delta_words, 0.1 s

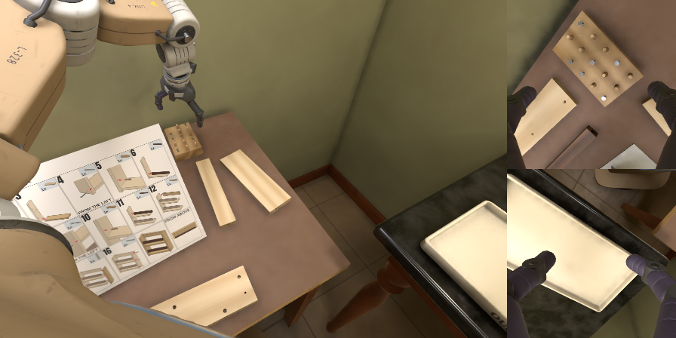R 382 253 46, 0 100 0, -86 0 52, 70, tips 0 -44 146, 0 43 147. L -221 438 612, -22 93 28, 92 30 -26, 111, tips 0 64 146, 0 -64 147. Base. Camera 586, 0 74 67, 100 0 0

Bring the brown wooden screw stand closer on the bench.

R right 0 tipaway 0 open 1t500500499i500500500 L left 7 down 17 away 8 tipaway 3 ccw 12 tipright 5 open 1t500501500i500499500 B500500500
